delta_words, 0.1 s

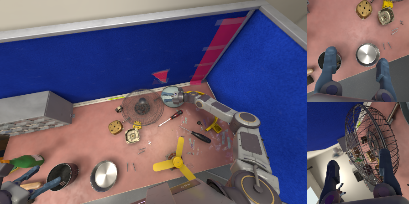R 76 630 317, -95 29 14, 27 95 -14, 72. L -351 408 -81, 11 91 41, 93 5 -37, 72. Base. Head -17 66. Camera 751, 0 91 41, 100 0 0

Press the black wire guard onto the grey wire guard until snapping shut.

R right 1 L right 0 B500500500
